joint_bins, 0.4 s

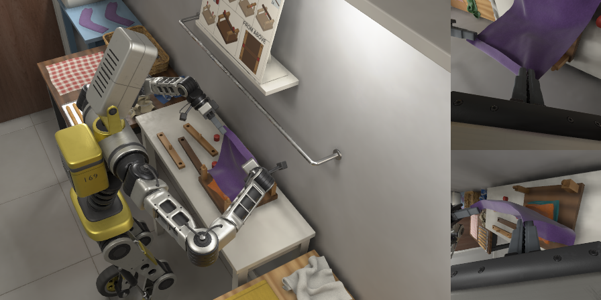R joints 66 82 -64 111 -57 53 5, 443 -251 210, 34 71 -62, 33 -71 -62, 2. L joints 60 32 -54 116 67 -66 60, 447 -24 213, 33 -71 -62, 34 70 -62, 2. Torso joints 436. Base. Camera -246 -1232 1485, 36 61 -70, 87 -49 1

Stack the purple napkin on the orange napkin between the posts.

134 109 115 104 126 131 122 0 125 123 125 104 134 135 110 0 128 128 128 128
